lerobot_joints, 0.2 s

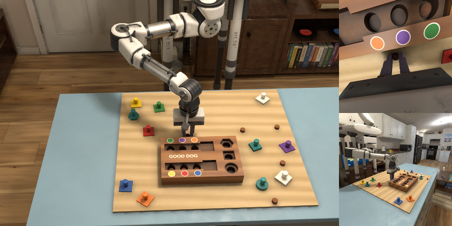R joints 74 93 -95 122 90 -84 47, 639 -95 28, 0 0 -100, 1 -100 0, 18. Torso joints 613. Base. Camera 1589 -194 1093, -71 2 -71, 3 100 0
{"j1.pos": 74.1, "j2.pos": 93.3, "j3.pos": -95.3, "j4.pos": 122.0, "j5.pos": 90.0, "j6.pos": -83.7, "j7.pos": 47.1, "grip.pos": 16, "t1.pos": 612.9, "forward.pos": 0.0, "left.pos": 0.0, "turn_left.pos": 0.0}

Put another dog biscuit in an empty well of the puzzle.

{"j1.pos": 74.2, "j2.pos": 95.7, "j3.pos": -92.2, "j4.pos": 121.9, "j5.pos": 93.6, "j6.pos": -85.1, "j7.pos": 46.7, "grip.pos": 13, "t1.pos": 611.3, "forward.pos": 0.0, "left.pos": -0.1, "turn_left.pos": 0.0}
